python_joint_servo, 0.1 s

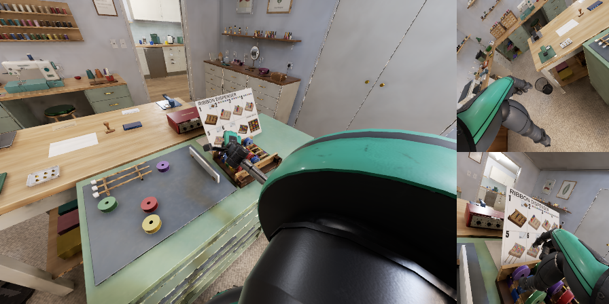R joints -13 29 16 117 -20 -52 69, 493 -490 134, 55 -25 -80, 48 -69 54, 47, tips 15 4 124, 15 89 125, 6 44 74, -10 40 66, -22 39 59. L joints -14 86 62 107 90 -98 14, 396 451 455, 0 0 -100, -100 0 0, 96, tips 15 12 123, 21 -106 124, 4 -106 125, -13 -107 122, -28 -104 102. Torso joints 343. Base. Head -48 37. Camera 102 -65 562, 50 -59 -63, -74 -67 4
right.servo_j([-0.218, 0.498, 0.271, 2.050, -0.343, -0.915, 1.200])
right.gripper.move(0.047)
right.move_thumb(0.015, 0.004, 0.124)
right.move_index(0.015, 0.089, 0.125)
right.move_middle(0.006, 0.044, 0.074)
right.move_ring(-0.010, 0.040, 0.066)
right.move_little(-0.022, 0.039, 0.059)
left.servo_j([-0.243, 1.505, 1.080, 1.868, 1.570, -1.705, 0.240])
left.gripper.move(0.096)
left.move_thumb(0.015, 0.012, 0.123)
left.move_index(0.021, -0.106, 0.124)
left.move_middle(0.004, -0.106, 0.125)
left.move_ring(-0.013, -0.107, 0.122)
left.move_little(-0.028, -0.104, 0.102)
torso.move(0.343)
base.move(0.000, 0.000, 0.000)
head.move(-0.837, 0.647)

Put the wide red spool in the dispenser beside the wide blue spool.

right.servo_j([-0.265, 0.572, 0.126, 2.122, -0.414, -0.879, 1.073])
right.gripper.move(0.046)
right.move_ring(-0.010, 0.040, 0.065)
right.move_little(-0.021, 0.039, 0.059)
left.servo_j([-0.244, 1.504, 1.079, 1.869, 1.569, -1.705, 0.240])
